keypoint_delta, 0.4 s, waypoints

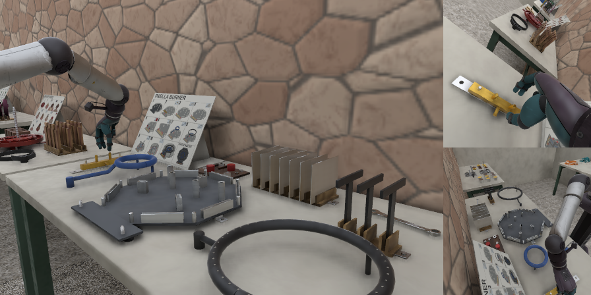R -462 290 1364, 0 100 0, -68 0 73, 46, tips 15 16 124, 24 77 125, 6 77 125, -10 40 66, -21 39 59. Base. Camera 1189, 0 22 98, 100 2 0

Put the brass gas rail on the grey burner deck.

R500554502503500497496500504t500500500i500500500m500500500r500500501l500500500
